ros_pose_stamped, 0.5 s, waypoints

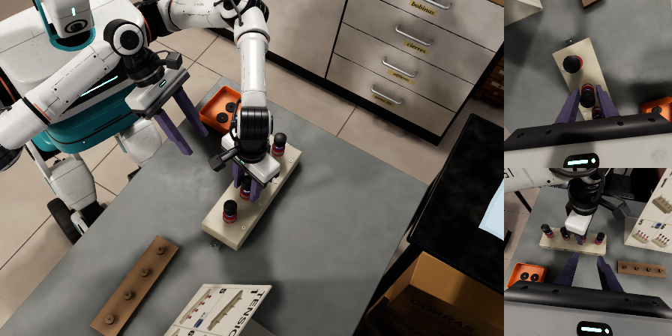R 440 65 207, 54 18 -82, 32 -95 0, 46. L 549 130 75, 0 0 -100, -100 -9 0, 40. Base. Camera 957 -275 1135, -36 36 -86, 63 77 6
right_pose: {position: {x: 0.4395, y: 0.0648, z: 0.2066}, orientation: {x: -0.941, y: -0.153, z: -0.297, w: 0.048}}
right_gripper: {position: 0.0457}
left_pose: {position: {x: 0.5488, y: 0.1299, z: 0.0753}, orientation: {x: -0.739, y: 0.674, z: 0.002, w: 0.001}}
left_gripper: {position: 0.0403}
base: {forward: 0.0000, left: 0.0000, turn_left: 0.000}

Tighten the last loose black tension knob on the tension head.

left_pose: {position: {x: 0.5489, y: 0.1304, z: 0.1075}, orientation: {x: -0.739, y: 0.674, z: 0.001, w: 0.002}}
base: {forward: -0.0001, left: 0.0000, turn_left: 0.000}
